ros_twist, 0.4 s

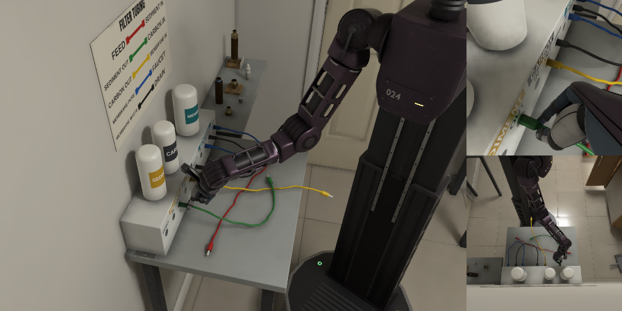R 439 -421 900, 56 -26 -79, -80 -42 -43, 0, tips 7 33 103, 13 48 106, 5 38 53, -8 34 48, -18 34 43. Base. Camera 984 239 1851, -56 -50 -67, -66 75 0

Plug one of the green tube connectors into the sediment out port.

twist: {linear: {x: -0.010, y: 0.010, z: -0.003}, angular: {x: 0.00, y: 0.00, z: 0.00}}
gripper: {position: 0.000}
thumb: {thumb_x: 0.000, thumb_y: 0.000, thumb_z: 0.000}
index: {index_x: 0.000, index_y: 0.000, index_z: 0.000}
middle: {middle_x: 0.000, middle_y: 0.000, middle_z: 0.000}
ring: {ring_x: -0.001, ring_y: 0.003, ring_z: -0.003}
little: {little_x: 0.000, little_y: 0.000, little_z: 0.000}
cmd_vel: {linear: {x: 0.000, y: 0.000}, angular: {z: 0.000}}
